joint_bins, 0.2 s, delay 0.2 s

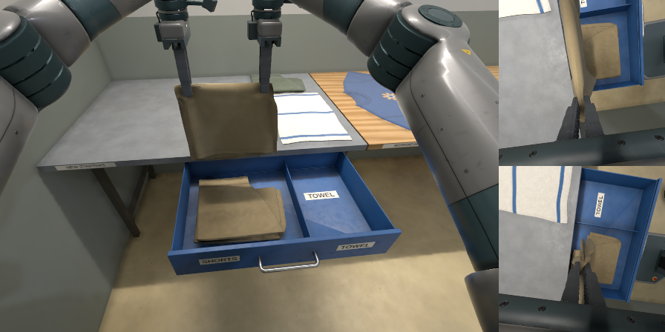R joints 106 13 -85 50 -84 107 -50, 753 -126 1047, 0 0 -100, -100 1 0, 8. L joints 106 7 -84 45 96 -107 -52, 756 84 1047, 0 0 -100, -100 2 0, 10. Torso joints 571. Base. Head -7 41. Camera 140 -11 1304, 74 -9 -66, -12 -99 0

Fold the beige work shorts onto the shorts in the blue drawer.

128 128 128 127 128 128 128 14 128 128 128 127 128 128 127 16 128 128 128 128 128 128
